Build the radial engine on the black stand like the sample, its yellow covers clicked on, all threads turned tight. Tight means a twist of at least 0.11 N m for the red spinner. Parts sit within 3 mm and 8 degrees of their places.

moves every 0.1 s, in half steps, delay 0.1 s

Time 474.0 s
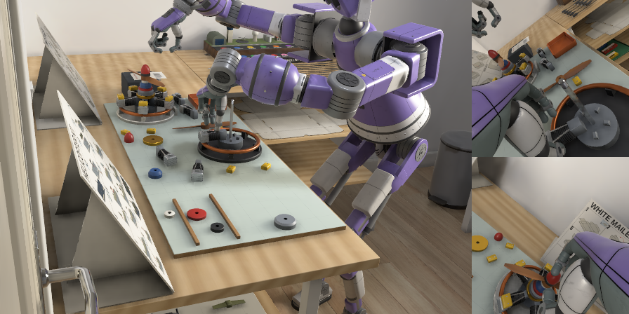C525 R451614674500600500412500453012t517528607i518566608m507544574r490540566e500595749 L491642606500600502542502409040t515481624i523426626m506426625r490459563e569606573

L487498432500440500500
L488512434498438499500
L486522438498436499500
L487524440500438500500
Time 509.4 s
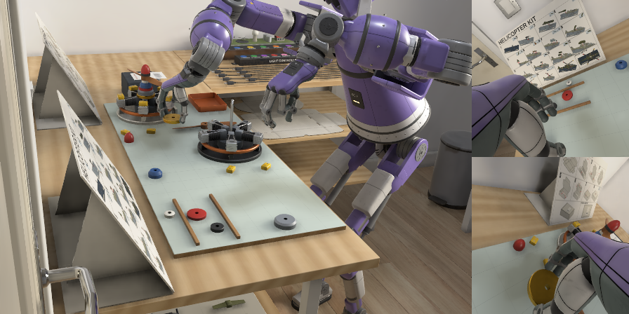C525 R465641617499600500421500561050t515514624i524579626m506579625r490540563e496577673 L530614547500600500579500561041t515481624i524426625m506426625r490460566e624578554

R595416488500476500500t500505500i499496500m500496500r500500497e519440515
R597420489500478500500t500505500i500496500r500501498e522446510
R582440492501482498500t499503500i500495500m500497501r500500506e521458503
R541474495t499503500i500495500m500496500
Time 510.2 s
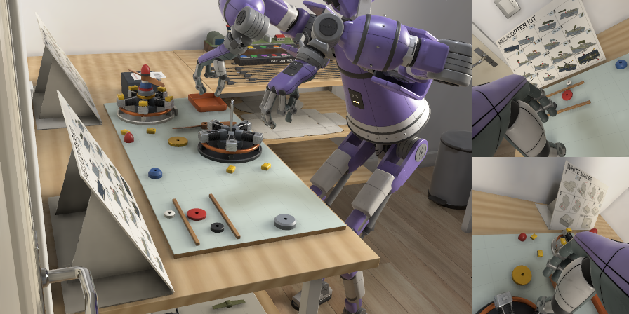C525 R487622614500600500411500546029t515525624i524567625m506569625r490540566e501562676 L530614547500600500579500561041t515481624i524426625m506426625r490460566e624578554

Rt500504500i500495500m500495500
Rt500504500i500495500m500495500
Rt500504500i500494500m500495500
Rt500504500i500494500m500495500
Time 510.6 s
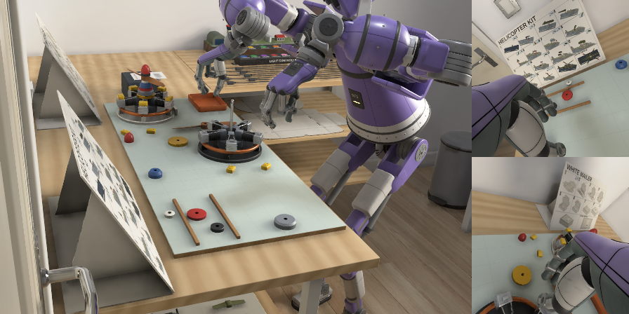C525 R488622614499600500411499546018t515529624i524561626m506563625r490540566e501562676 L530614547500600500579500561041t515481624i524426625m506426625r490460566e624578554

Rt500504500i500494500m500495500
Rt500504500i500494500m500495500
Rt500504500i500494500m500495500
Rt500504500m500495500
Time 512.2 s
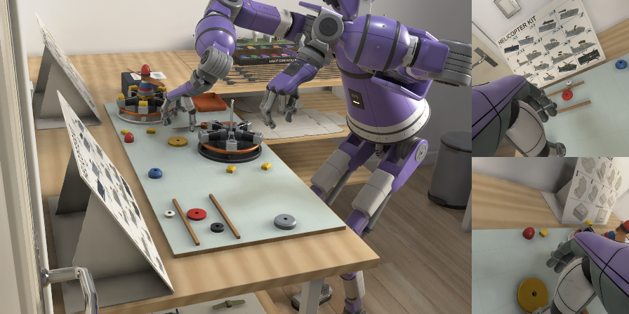C525 R466651619500600500413500549067t515506624i524588625m506587625r490540566e493578678 L530614547500600500579500561041t515481624i524426625m506426625r490460566e624578554

hold
R500502500
hold
hold
R502518496
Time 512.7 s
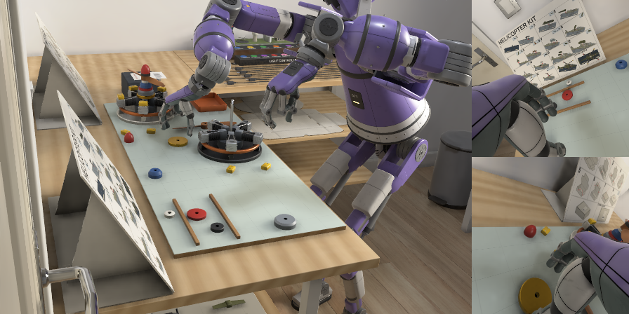C525 R465653620500600500413500549067t515506624i524588625m506588625r490540566e493580678 L530614547500600500579500561041t515481624i524426625m506426625r490460566e624578554

R503534495
R502542496
R500536500e500514491
R500522500
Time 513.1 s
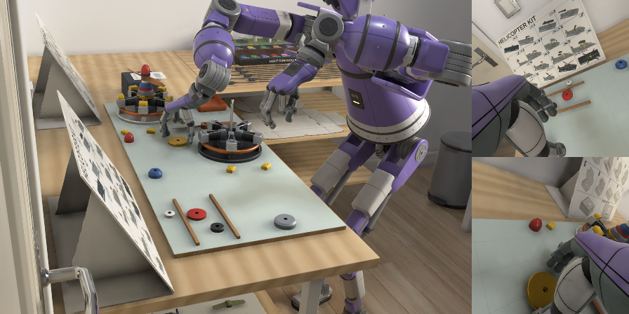C525 R465660619500600500413500549067t515506624i524588625m506588625r490540566e493583676 L530614547500600500579500561041t515481624i524426625m506426625r490460566e624578554

hold
R500504500
hold
Rt500503500i500496500m500497500
R502504501t500505500i500494500m500495500
R502502501
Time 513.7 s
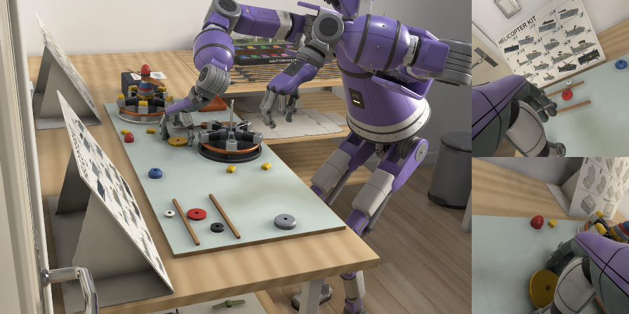C525 R465661619500600500413500549067t515506624i524587625m506587625r490540566e493584676 L530614547500600500579500561041t515481624i524426625m506426625r490460566e624578554

Ri500494500
Rt500505500i500495500m500495500
Ri500495500m500495500
Rt500505500i500495500
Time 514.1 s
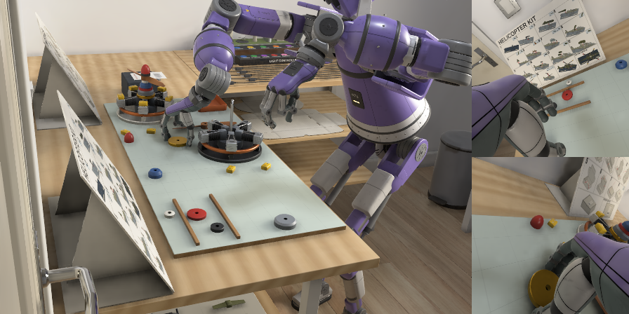C525 R465661619500600500413500549058t515509624i524579625m506585625r490540566e493584676 L530614547500600500579500561041t515481624i524426625m506426625r490460566e624578554

Rt499500500i500499500m500495500
Ri500501500m500495500
Rm500495500
R502500501m500495500
R502486501m500495500
R502466501m500495500
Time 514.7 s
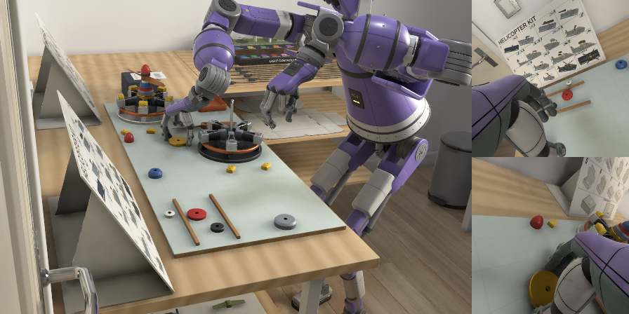C525 R465661619500600500413500549055t515509624i524579625m506579625r490540566e493584676 L530614547500600500579500561041t515481624i524426625m506426625r490460566e624578554

R505432498t501506500i500498500m500500499r500500499
R513404498500496500500t501510500i499497500m500499500r500500497e508446518
R528390495500494500500t501509500e514438517
R543390492500492500500i500496500m500496500r500500497e518438512
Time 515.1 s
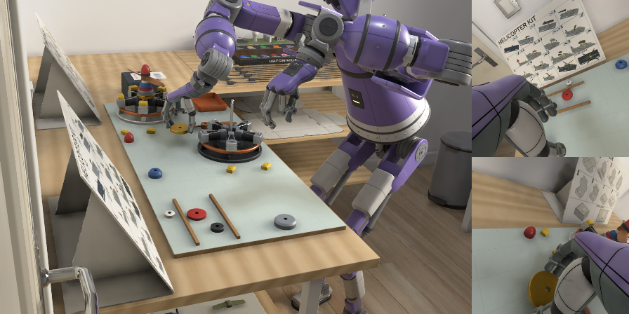C525 R467648619500600500412500548053t515510625i524578625m506579625r490540565e494577678 L530614547500600500579500561041t515481624i524426625m506426625r490460566e624578554

R561398488500492500500m500495499r500500497e523442504
R578408486500492500500t500506500r500500497e526446498
R595424484501490498500r500500497e531450489
R603446483501492498500
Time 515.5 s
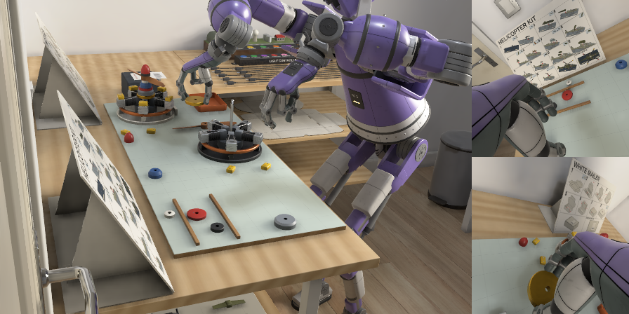C525 R479626617499600499410500543052t515511625i524577625m506578626r490540561e498564680 L530614547500600500579500561041t515481624i524426625m506426625r490460566e624578554

R597474485502494501500
R583496486500496500500r500501499
R553516490501498498500
R525522496
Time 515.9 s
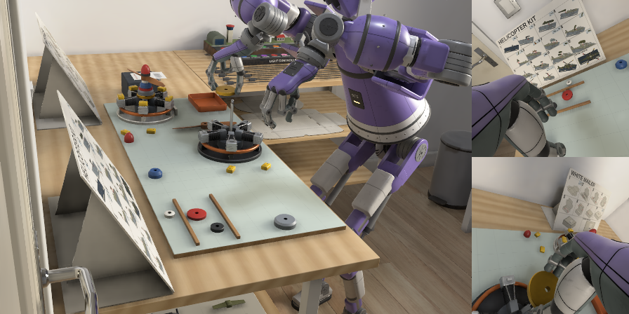C525 R500619613499600499408499538052t515510625i524577625m506578625r490540559e504558675 L530614547500600500579500561041t515481624i524426625m506426625r490460566e624578554

R508518498r500501499
hold
hold
hold
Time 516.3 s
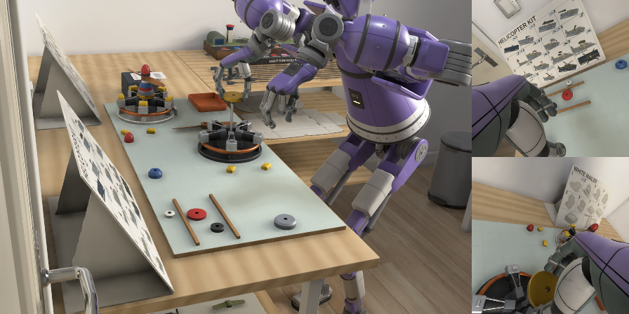C525 R503622613500600500407500538052t515510625i524577625m506578625r490542558e504559673 L530614547500600500579500561041t515481624i524426625m506426625r490460566e624578554

R499502502497498501500
R499504502493498505500
R497506501492500507500
R498510499
R500512500t499508499
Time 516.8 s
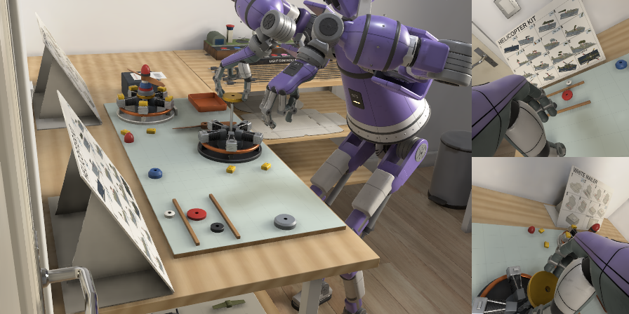C525 R502623613497600496407499537052t515510625i524577625m506578625r490542558e504559674 L530614547500600500579500561041t515481624i524426625m506426625r490460566e624578554

R500512500
R500508500
hold
R500502500
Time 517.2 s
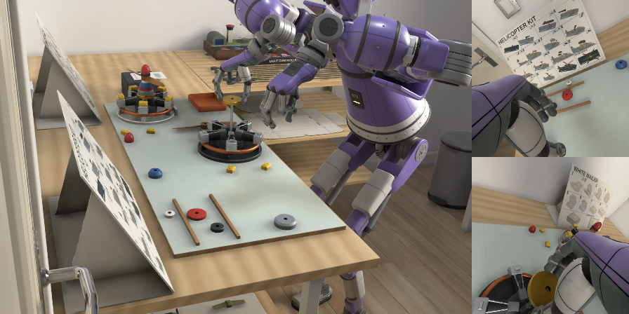C525 R502625613496600496407498537052t514511624i524577625m506578625r490542558e503560673 L530614547500600500579500561041t515481624i524426625m506426625r490460566e624578554

hold
hold
R500506500
R500512500
R500512500
